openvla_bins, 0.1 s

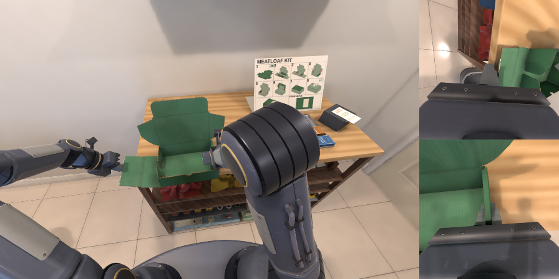R 18 79 738, -10 13 99, 99 -12 11, 9. L -358 127 707, 42 38 82, 87 -44 -24, 0. Base. Head -8 47. Camera 623, 0 -68 -73

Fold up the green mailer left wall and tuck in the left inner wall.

128 128 128 128 128 128 0 135 118 119 129 128 129 46 128 128 128 128 128
